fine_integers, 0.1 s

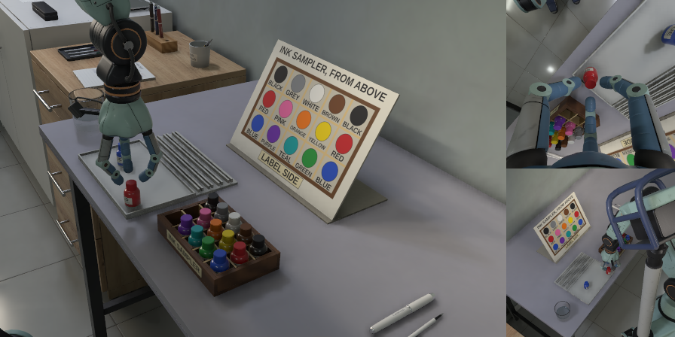R 353 131 828, 0 0 -100, 72 70 0, 33, tips 0 -25 146, 21 12 147, -22 12 146. Base. Camera 479 -731 1343, 10 86 -51, 100 -9 4
35278,13069,82765,12169,28911,15,3333,0,-2485,14631,2111,1225,14692,-2165,1199,14649,0,0,0

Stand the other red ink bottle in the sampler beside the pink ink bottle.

35278,13069,81365,12172,28913,14,2433,0,-2162,14705,1694,975,14683,-1815,1025,14721,-6,-1,0
